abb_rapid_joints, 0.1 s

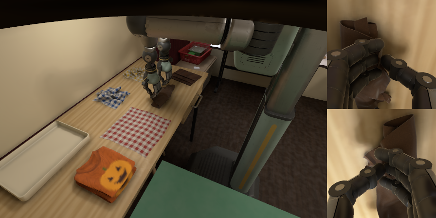R joints 95 14 -122 92 -59 4 -10, 509 -73 837, -1 -1 -100, -100 4 1, 0, tips 0 -3 142, 23 0 145, 0 9 147, -23 2 144. L joints 95 16 -122 92 -59 5 -17, 513 83 838, -2 0 -100, 100 -4 -2, 1, tips 0 8 142, 23 -6 144, 0 -10 146, -23 -5 144. Torso joints 766. Base. Camera 92 842 1446, 32 -70 -64, -91 -42 1
T_ROB_R: MoveAbsJ [94.7,14.3,-122.1,92.5,-59.5,3.6,-10.1], vmax, fine, tool0;
T_ROB_R: g_MoveTo 0.0;
T_ROB_R: Set_thumb [0.0,-3.4,142.3];
T_ROB_R: Set_index [23.0,0.2,144.6];
T_ROB_R: Set_middle [0.0,9.4,147.2];
T_ROB_R: Set_ring [-23.0,2.1,144.4];
T_ROB_L: MoveAbsJ [94.7,15.9,-122.0,92.0,-59.3,4.6,-16.5], vmax, fine, tool0;
T_ROB_L: g_MoveTo 0.6;
T_ROB_L: Set_thumb [0.0,7.9,142.2];
T_ROB_L: Set_index [23.0,-6.0,144.4];
T_ROB_L: Set_middle [0.0,-10.4,145.9];
T_ROB_L: Set_ring [-23.0,-5.1,144.5];
Set_torso [765.9];
Set_base [0.0,0.0,0.0];

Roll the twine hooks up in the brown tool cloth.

T_ROB_R: Set_thumb [0.0,-6.2,144.1];
T_ROB_R: Set_index [23.0,3.2,145.6];
T_ROB_R: Set_middle [0.0,5.4,146.2];
T_ROB_R: Set_ring [-23.0,5.0,146.3];
T_ROB_L: g_MoveTo 0.0;
T_ROB_L: Set_thumb [0.0,3.2,140.2];
T_ROB_L: Set_index [23.0,-5.8,144.4];
T_ROB_L: Set_middle [0.0,-5.1,143.8];
T_ROB_L: Set_ring [-23.0,-4.9,144.4];
